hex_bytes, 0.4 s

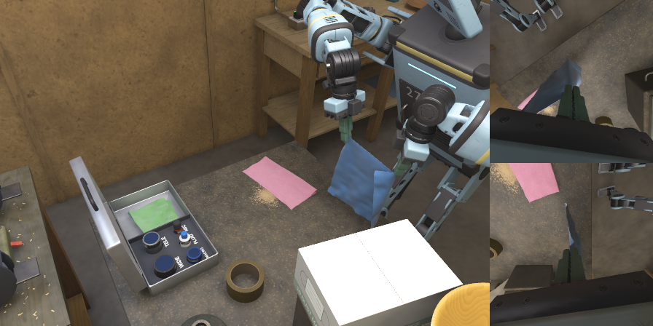R 282 661 895, 15 97 -20, 82 -1 58, 2. L 389 660 749, -7 99 11, -24 9 -97, 2. Base. Camera 930, 0 65 76, 100 0 0

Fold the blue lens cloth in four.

7E5607844800800800F956DF99E8277FB7EB7B7F9D800800800
